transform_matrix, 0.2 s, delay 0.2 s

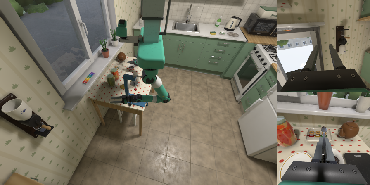R 275 -568 151, 89 -28 -35, -30 -95 0, 8. L 318 228 285, 99 8 -10, -8 100 0, 38. Base. Camera 27 908 1174, 5 -66 -75, -100 -7 0
right matrix: 0.332 -0.299 0.894 0.275 -0.103 -0.954 -0.281 -0.568 0.937 0.001 -0.348 0.151; gripper: 0.008
left matrix: -0.100 -0.084 0.991 0.318 -0.009 0.996 0.083 0.228 -0.995 -0.001 -0.101 0.285; gripper: 0.038
base: 0.000 0.000 0.000

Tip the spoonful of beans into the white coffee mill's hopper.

right matrix: 0.345 -0.012 0.938 0.389 -0.002 -1.000 -0.012 -0.522 0.939 0.002 -0.345 0.260; gripper: 0.000
left matrix: -0.101 -0.084 0.991 0.318 -0.009 0.996 0.083 0.228 -0.995 -0.001 -0.101 0.285
